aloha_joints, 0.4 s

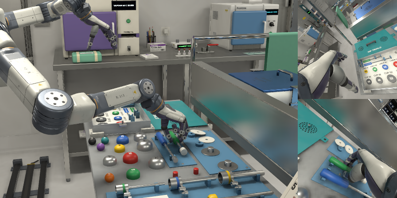R joints 27 58 -32 93 35 -57 42, 600 -439 25, 8 -3 -100, 96 -26 9, 15, tips 15 33 124, 23 63 125, 6 63 125, -10 40 61, -21 40 55. L joints 98 27 -80 112 65 -96 82, 520 31 293, 0 0 -100, -100 0 0, 96, tips 15 12 123, 21 -106 124, 4 -106 125, -13 -107 122, -28 -104 102. Torso joints 729. Base. Camera -30 -1433 526, 45 85 -29, 88 -47 -1
[1.713, 0.463, -1.390, 1.950, 1.133, -1.680, 1.423, 1.00, 0.015, 0.012, 0.123, 0.021, -0.106, 0.124, 0.004, -0.106, 0.125, -0.013, -0.107, 0.122, -0.028, -0.104, 0.102, 0.469, 1.006, -0.555, 1.619, 0.605, -0.997, 0.731, 0.16, 0.015, 0.033, 0.124, 0.023, 0.063, 0.125, 0.006, 0.063, 0.125, -0.010, 0.040, 0.061, -0.021, 0.040, 0.055, 0.729, 0.000, 0.000, 0.000]

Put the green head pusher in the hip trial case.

[1.713, 0.464, -1.390, 1.951, 1.133, -1.681, 1.424, 1.00, 0.015, 0.012, 0.123, 0.021, -0.106, 0.124, 0.004, -0.106, 0.125, -0.013, -0.107, 0.122, -0.028, -0.104, 0.102, 0.488, 1.021, -0.544, 1.649, 0.626, -1.036, 0.728, 0.00, 0.018, 0.055, 0.115, 0.021, 0.049, 0.121, 0.006, 0.051, 0.120, -0.010, 0.041, 0.058, -0.021, 0.040, 0.053, 0.729, 0.000, 0.000, 0.000]
